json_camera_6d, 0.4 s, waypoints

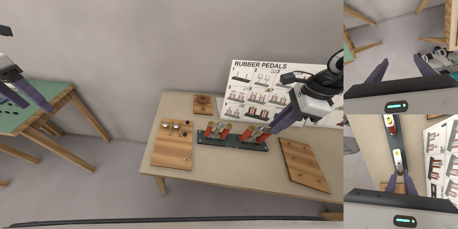R 394 51 440, 0 66 75, 46 -66 59, 23. L -459 -28 385, 0 66 75, 98 15 -13, 92. Base. Head -1 48. Camera 498, 0 -67 -75
{"right": {"position": [0.394, 0.051, 0.440], "rotation": [-0.886, -0.348, 0.306, 0.463, -0.661, 0.590], "gripper": 0.023}, "left": {"position": [-0.459, -0.028, 0.385], "rotation": [0.202, -0.733, 0.650, 0.979, 0.151, -0.134], "gripper": 0.092}, "base": [0.000, 0.000, 0.000], "head": [-0.016, 0.842]}

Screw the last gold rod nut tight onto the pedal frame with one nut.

{"right": {"position": [0.394, 0.051, 0.440], "rotation": [-0.905, 0.320, -0.280, -0.425, -0.674, 0.605], "gripper": 0.023}, "left": {"position": [-0.459, -0.028, 0.385], "rotation": [0.202, -0.733, 0.650, 0.979, 0.151, -0.134], "gripper": 0.092}, "base": [0.000, 0.000, 0.000], "head": [-0.016, 0.842]}
